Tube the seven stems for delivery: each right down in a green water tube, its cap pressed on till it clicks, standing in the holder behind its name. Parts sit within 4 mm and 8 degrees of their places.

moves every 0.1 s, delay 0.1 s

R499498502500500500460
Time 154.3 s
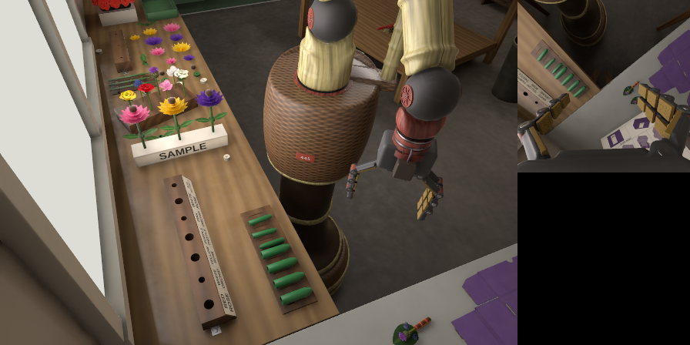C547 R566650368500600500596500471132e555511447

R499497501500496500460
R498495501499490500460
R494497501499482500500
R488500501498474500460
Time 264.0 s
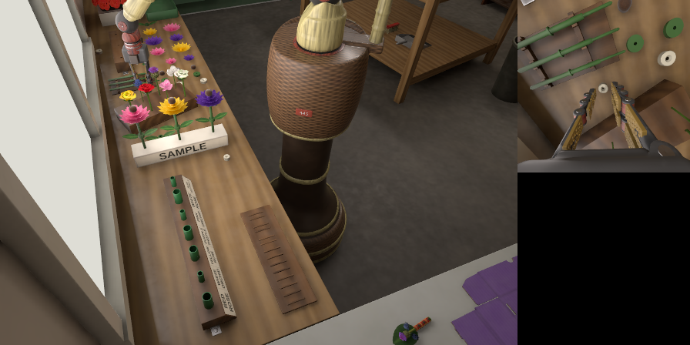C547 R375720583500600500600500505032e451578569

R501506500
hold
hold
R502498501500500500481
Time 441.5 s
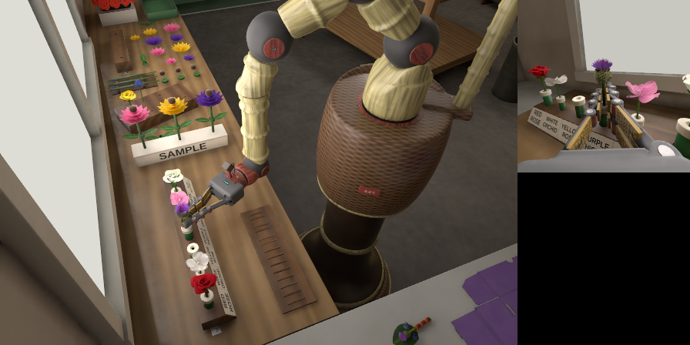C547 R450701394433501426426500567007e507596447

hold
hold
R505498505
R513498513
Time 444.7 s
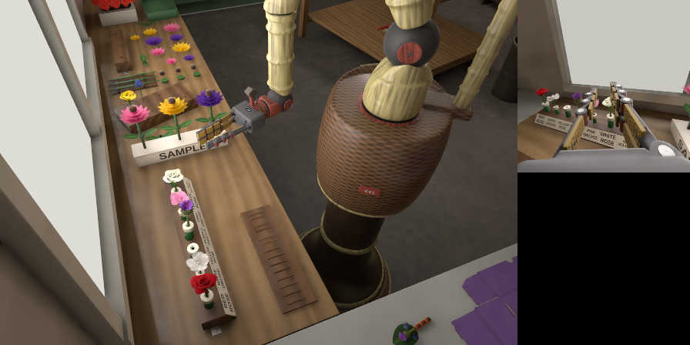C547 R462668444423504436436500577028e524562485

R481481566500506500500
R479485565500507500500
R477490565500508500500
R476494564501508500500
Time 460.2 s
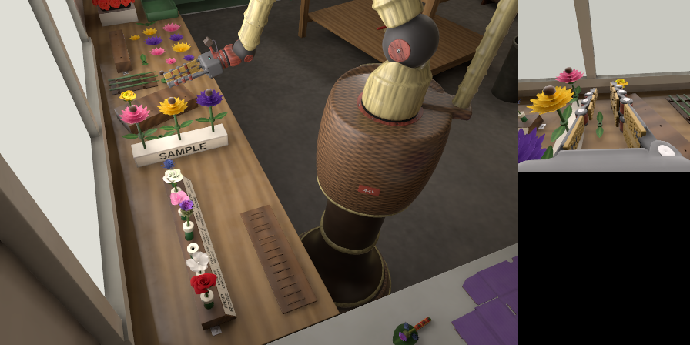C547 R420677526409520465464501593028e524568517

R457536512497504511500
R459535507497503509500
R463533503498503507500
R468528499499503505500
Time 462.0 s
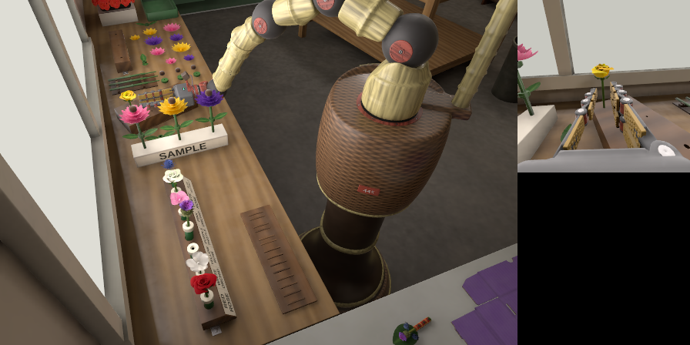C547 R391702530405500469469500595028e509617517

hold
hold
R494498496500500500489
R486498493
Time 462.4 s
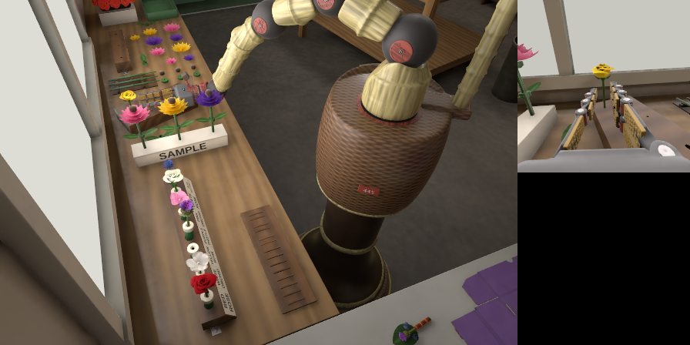C547 R391702530405500469469500595028e509617516

R479498490
R478498490
R481498492
R486498494
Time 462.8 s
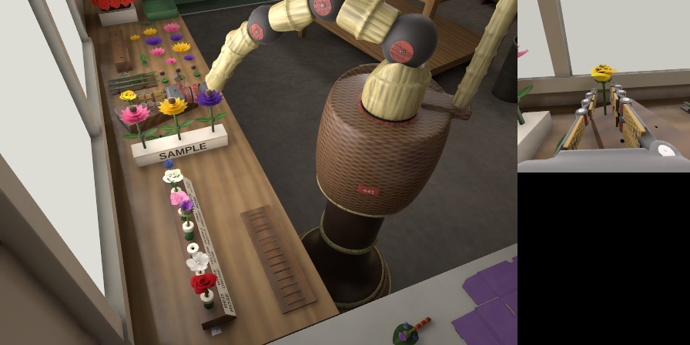C547 R383702527405500469469500595024e506620514

R493498496
hold
hold
R501498499501500500490
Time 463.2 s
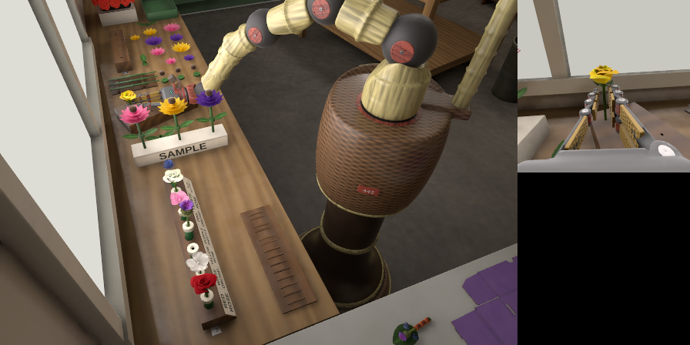C547 R380702526405500469469500595017e504622512

R501498499
hold
hold
hold
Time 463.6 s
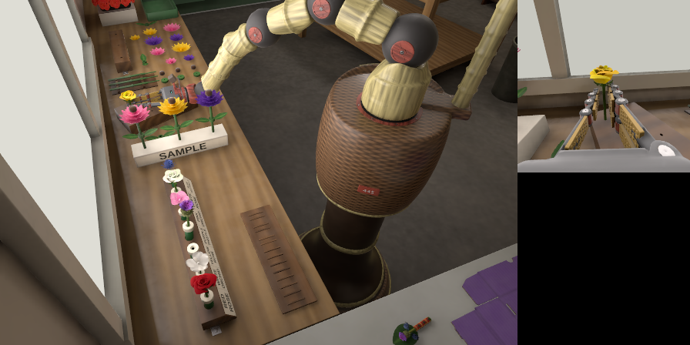C547 R380702526405500469469500595016e504622512

hold
hold
hold
R501487498
R501475498
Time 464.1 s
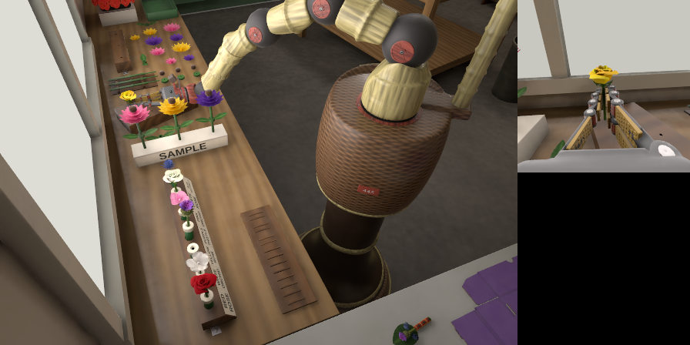C547 R380702526405500469469500595005e504622512

R501462498
R502459498
R503449494500499500500
R506441488499497500500
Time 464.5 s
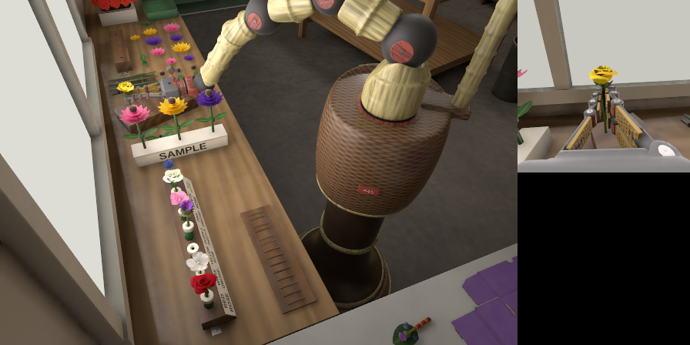C547 R380693526405500469469499595005e504610512

R510434479500495500500
R515435470500495500500
R519439461500494500500
R522444455500494500500
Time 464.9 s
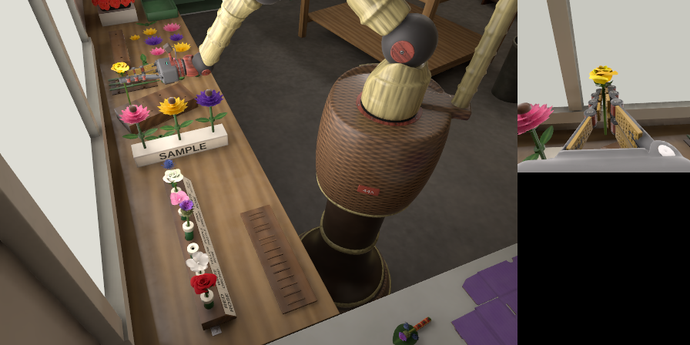C547 R384667519406500465465500594005e507585509

R523450451500494500500
R525454447500494501500
R527459444500494501500
R529463442500494501500
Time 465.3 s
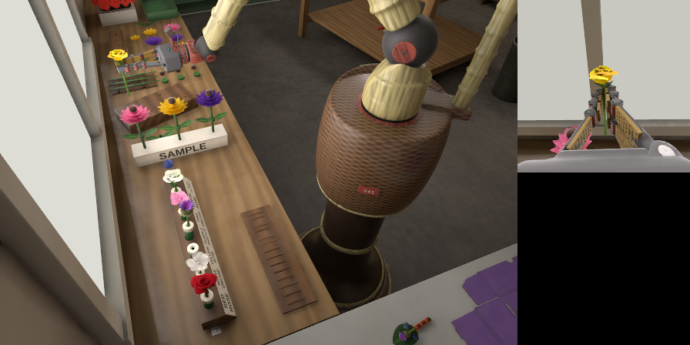C547 R392649503408501460460500592005e513563499

R530467440500493500500
R531471439500493500500
R531475438499494500500
R532480437499494501500
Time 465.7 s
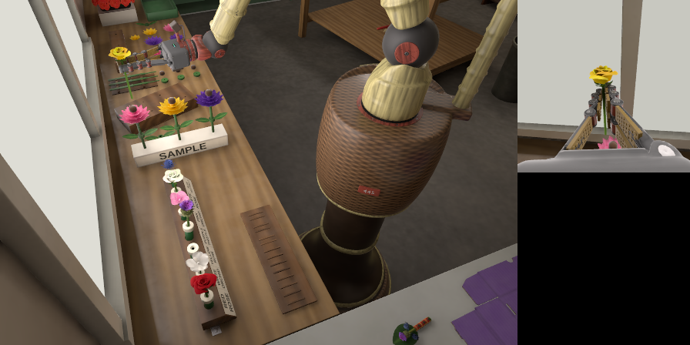C547 R405634478412501453453500588005e521547488

R533484435500493501500
R533488436500493500500
R534492435500494500500
R534496436500494500500
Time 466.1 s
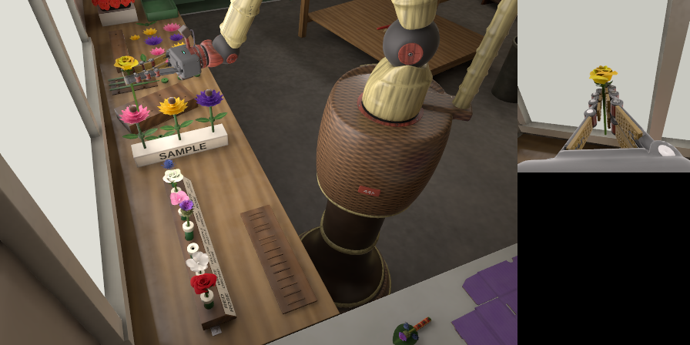C547 R417628452415501447447500585005e529538476

R534501436500494501500
R534505437499493501500
R534511438499493500500
R533515439500494500500
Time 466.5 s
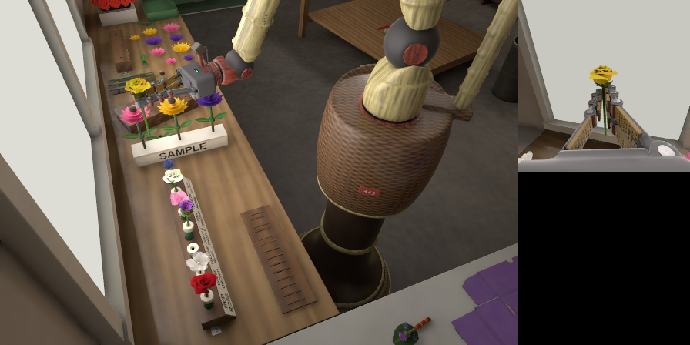C547 R429628430419500442442500581005e533535464

R532520441500494500500
R532526442500494500500
R530533446500494500500
R528539449500494500500
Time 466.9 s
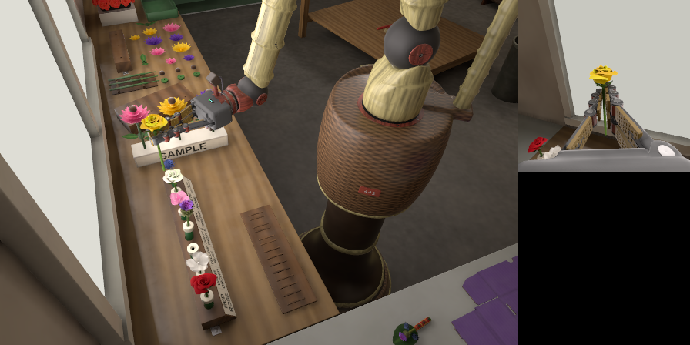C547 R443637402424500435435500576005e532538452

R525546455500494500500
R522550461500494501500
R518551472500495500500
R512546482499496500500
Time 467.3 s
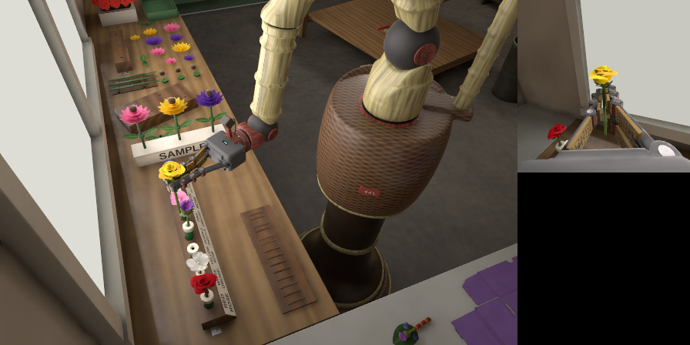C547 R453655383429500429429500571005e525553439

R508538491500497500500
R505530496500498500500
R503520498500498500500
R503513499
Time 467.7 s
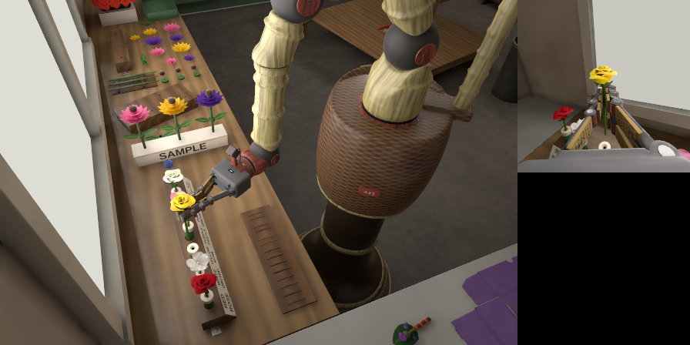C547 R456670377432500427427500568005e519568434

R502506500
hold
Re506500500
hold
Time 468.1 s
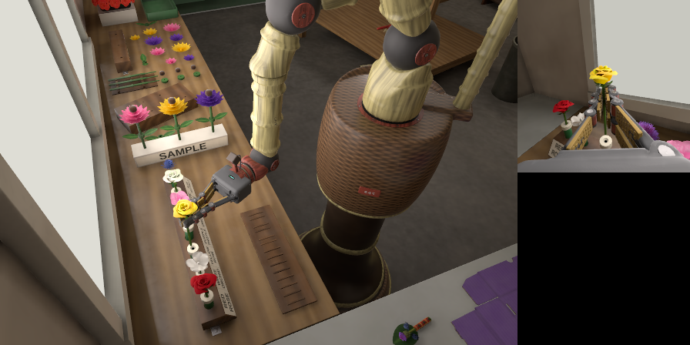C547 R456676377433500426426500567005e517573433

hold
hold
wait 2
R502498502
R502498503
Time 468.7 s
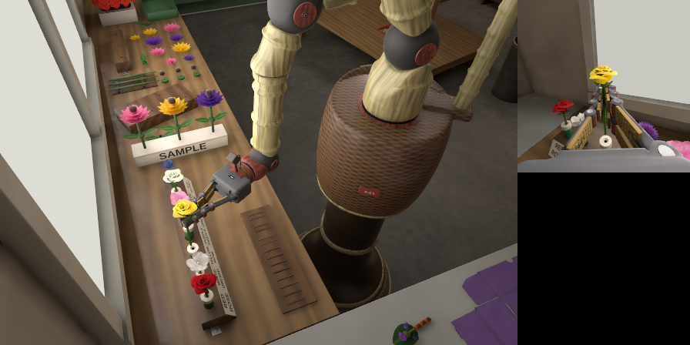C547 R456676377433500426426500567005e518572434

hold
hold
hold
R501504499502500499500
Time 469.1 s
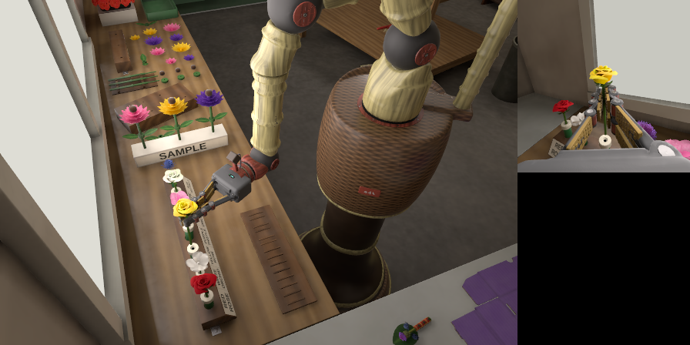C547 R456676377433500426426500567005e518572434

R501510498503500498500
R502514498502500498500
R502515500
R501519501
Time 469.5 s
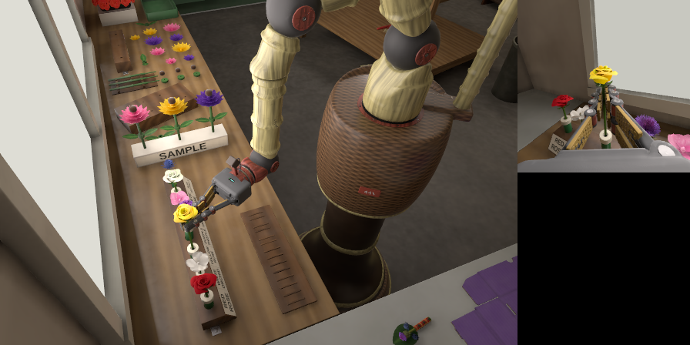C547 R456679377433503426426500567005e517574433

R501526502
R501532501
R502534501
R502531501
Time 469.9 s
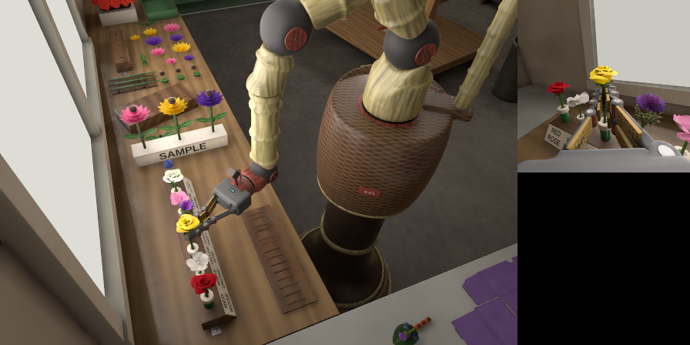C547 R456690377433503426426500567005e514584432

R502525501
R502513501
R502504501
hold
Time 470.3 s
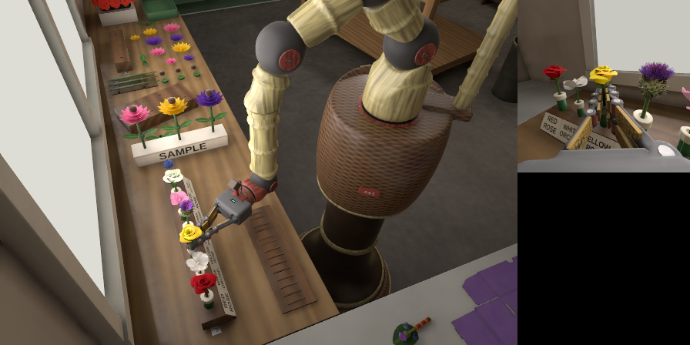C547 R456701377433503426426500567005e512595432

hold
R501498500500500500536
hold
hold
hold
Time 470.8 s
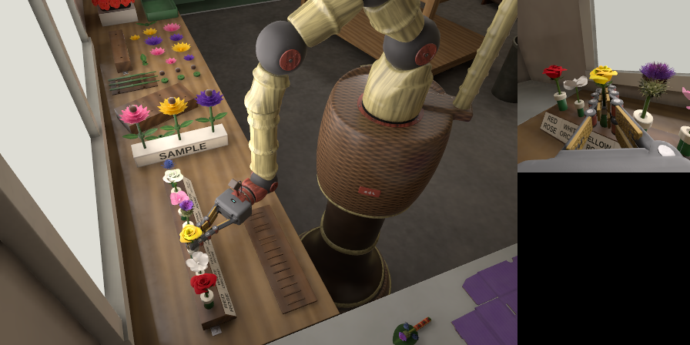C547 R456701377433503426426500567005e512595432

hold
hold
hold
hold
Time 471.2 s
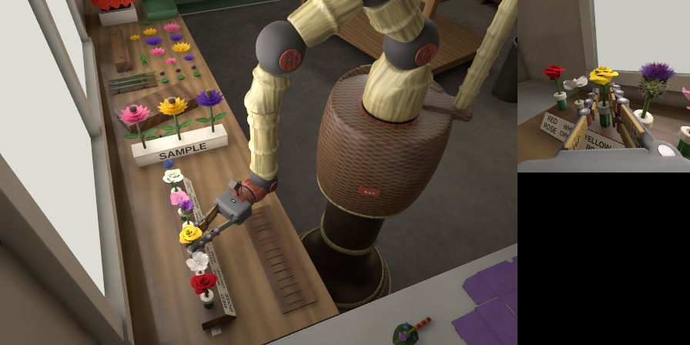C547 R456701377433503426426500567024e512595432

hold
hold
R501500501
R501504501
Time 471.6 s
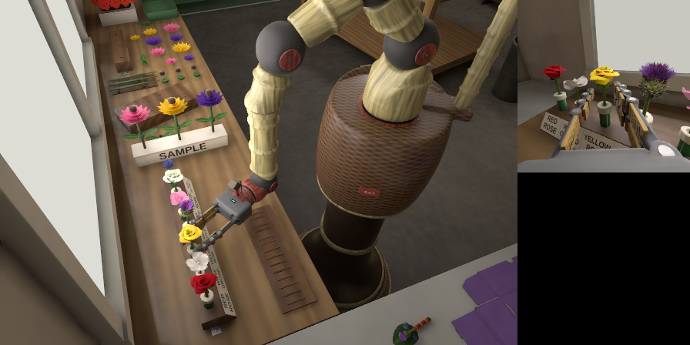C547 R456701377433503426426500567042e512595432

R502505500
R504503498
R508499501
R513498510
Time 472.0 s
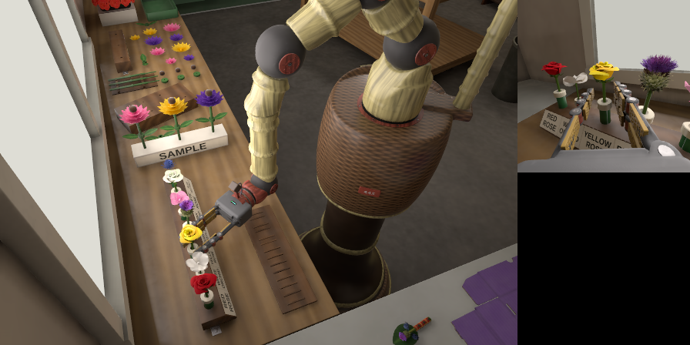C547 R457703376433503426426500567042e512597431

R516498519
R519497524
R522499529502500498508
R525502534504500496500
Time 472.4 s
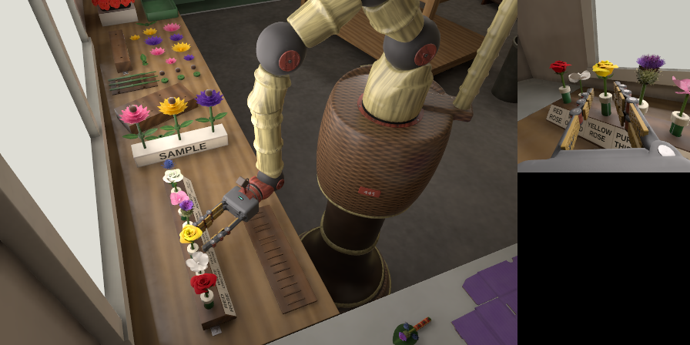C547 R462703382433504426426500567042e512596435

R526507541507500494500
R528511549509500492500
R526512553511499490500
R521510553511499490500e507479551
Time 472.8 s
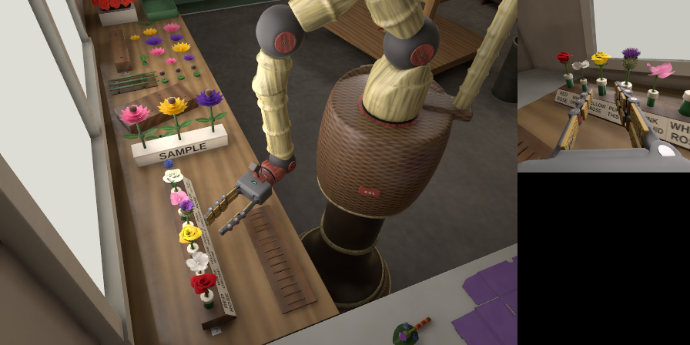C547 R471705395434513426426500567045e512591448

R516506547510500492500
R512504540508500493500
R509502533507500494500
R505500526506500495500
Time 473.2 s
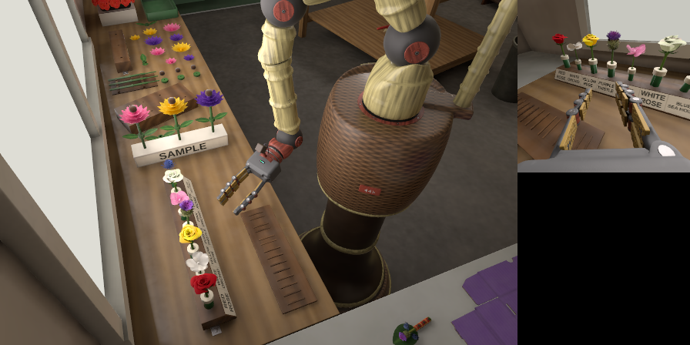C547 R479709417437532430426500567050e515583466

R503500519505500496500
R502500513504500496500
R502500507
R501499503
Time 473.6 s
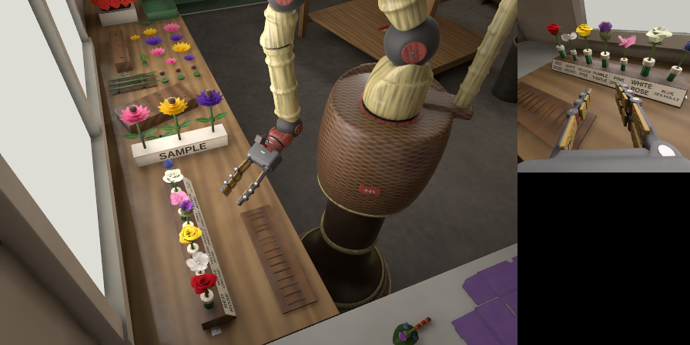C547 R481710425439541432426500567050e516578474

hold
hold
hold
R496495496497499503490
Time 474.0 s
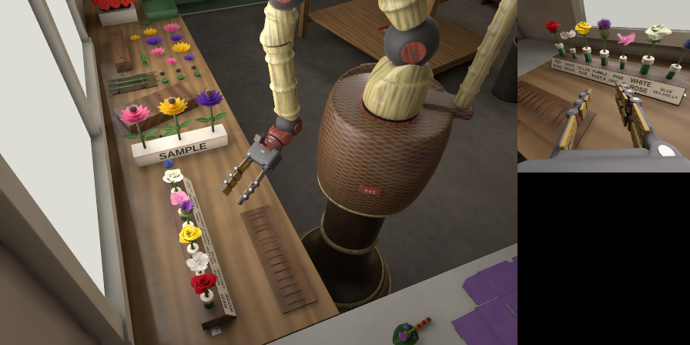C547 R481710426439542432426500567050e516577474

R490493490493498507500
R477494479488497511500
R467497470485496513500
R464496468485496512500
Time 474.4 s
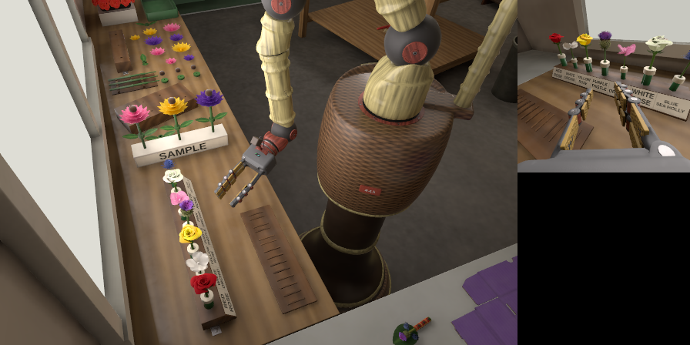C547 R476709422438531428424500565046e514583472

R469493471486497511500
R477491477489498509500
R484492482492499507500
R488494487494499505500
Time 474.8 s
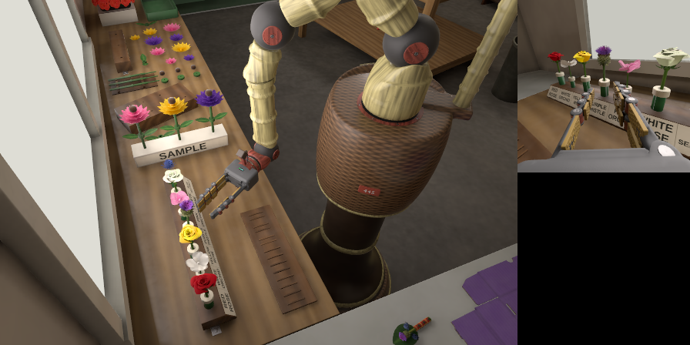C547 R462707409439506421421500561040e509598464

R493497491496499503500
R497498496
hold
hold
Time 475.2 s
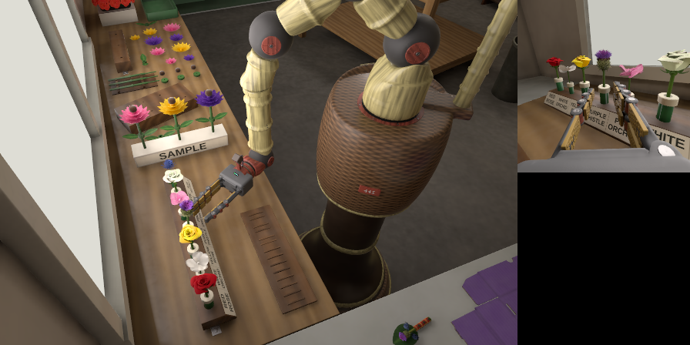C547 R459706405440500420420500560040e508602461

hold
hold
R496498495
R492499489
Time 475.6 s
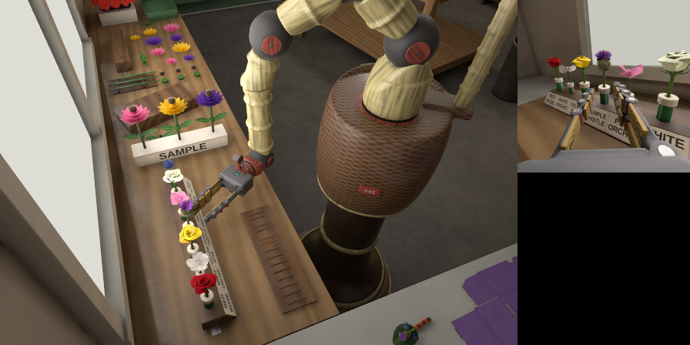C547 R459706405440501420420500560040e508602461

R489499485
R490499485
R491498487
R492498489499500500500
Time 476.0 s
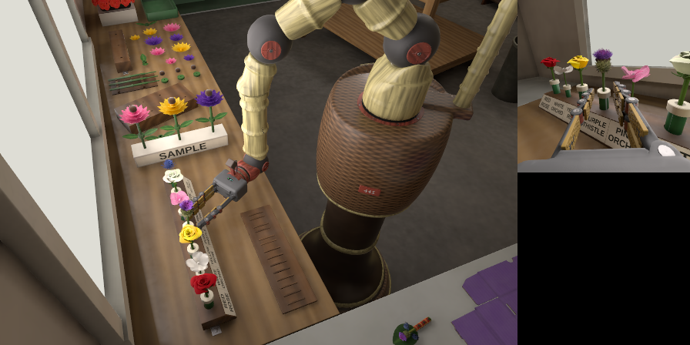C547 R455706400440500420420500560040e507602456

R495498494
R499498498
hold
R502498501500500500489
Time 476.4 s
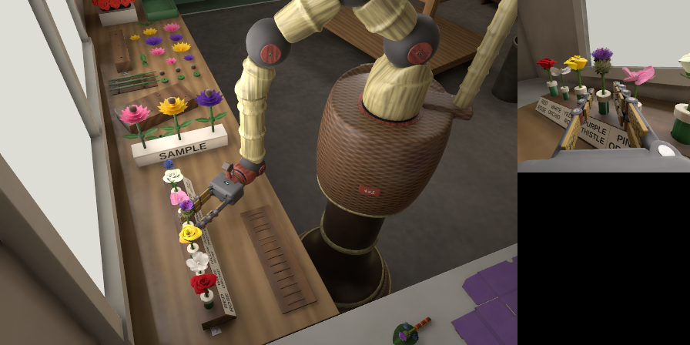C547 R452706397440500420420500560040e506603453

hold
R501498500
hold
hold
hold
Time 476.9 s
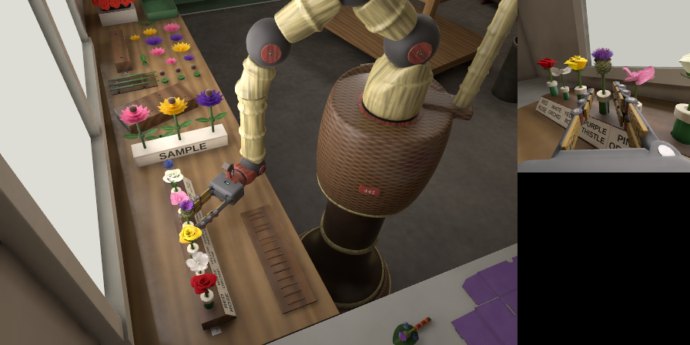C547 R452706397440500420420500560038e506603453

hold
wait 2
R501498500
R500498498
R499498497
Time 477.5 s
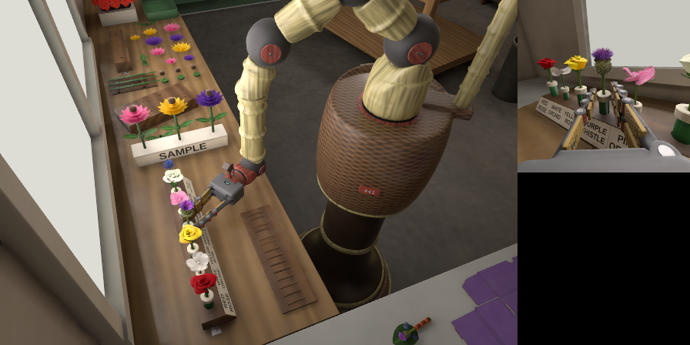C547 R452706397440500420420500560031e506603453

R499498497
hold
hold
hold
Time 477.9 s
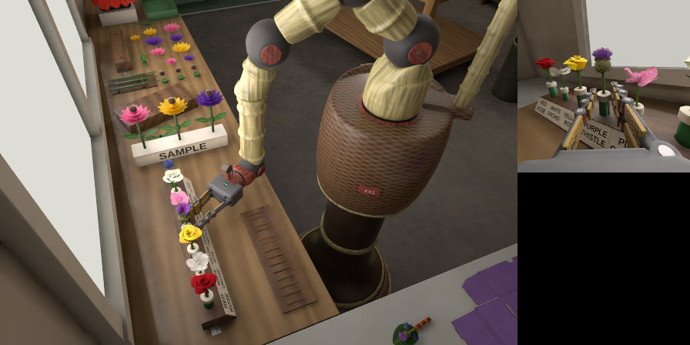C547 R452706395440500420420500560031e506603452

hold
R501498501500500500509
hold
hold
hold
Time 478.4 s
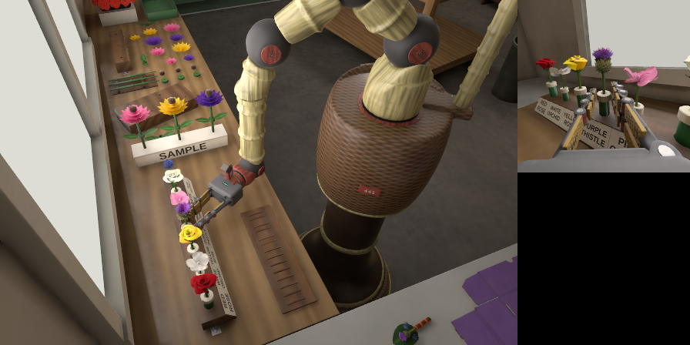C547 R452706396440500420420500560032e506603452

hold
hold
R505498505
R511498513
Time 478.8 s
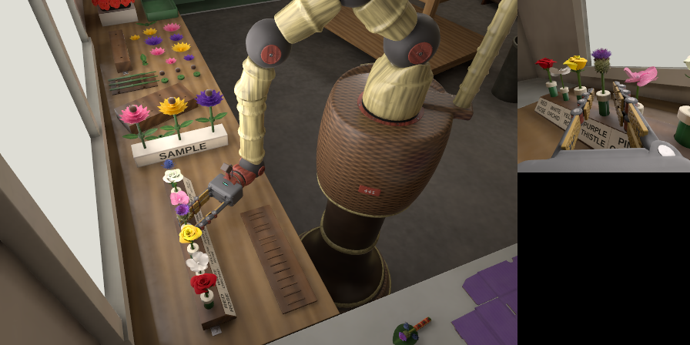C547 R452706396440500420420500560040e506603452

R517498520
R519498524
R521500526503500498510
R523503528506500496500
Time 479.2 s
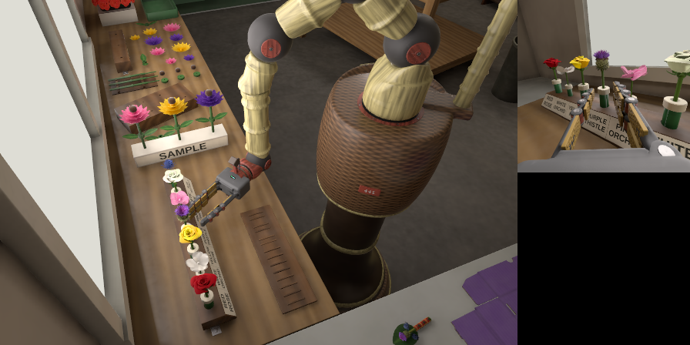C547 R458706404440500420420500560040e507602458

R527505531510500493500
R531507536513500490500
R532506537514500489500
R528504534514499490500
